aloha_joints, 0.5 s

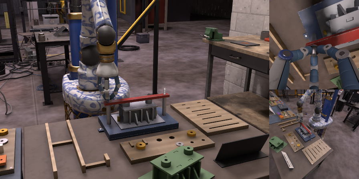R joints -8 5 -9 126 1 49 -42, 393 -3 974, 0 0 -100, 76 65 0, 13, tips 0 -13 146, 14 7 146, -12 7 146. Torso joints 520. Base. Camera 1465 -283 1388, -89 33 -33, 35 94 0
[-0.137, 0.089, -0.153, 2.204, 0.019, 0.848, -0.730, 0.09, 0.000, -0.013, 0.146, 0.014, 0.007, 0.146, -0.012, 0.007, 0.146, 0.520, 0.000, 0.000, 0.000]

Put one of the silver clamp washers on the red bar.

[-0.136, 0.103, -0.152, 2.215, 0.023, 0.822, -0.733, 0.00, 0.000, -0.006, 0.143, 0.005, 0.003, 0.141, -0.003, 0.002, 0.141, 0.520, 0.000, 0.000, 0.000]
